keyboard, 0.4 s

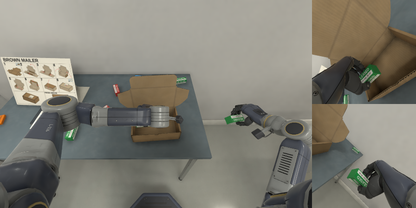R 386 536 359, -8 95 30, -24 -31 92, 28, tips 15 25 124, 21 68 125, 5 68 125, -12 68 121, -27 65 109. L -55 563 361, -34 94 -2, 7 0 -100, 28, tips 15 -24 124, 21 -67 125, 5 -67 125, -13 -67 122, -27 -64 109. Base. Head 0 50. Camera 689, 0 77 64, 100 0 0

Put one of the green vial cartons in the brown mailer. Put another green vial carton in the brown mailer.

R> x15 thumb 1 0 0 ring 0 1 0 L> d1 f79 w1 x15
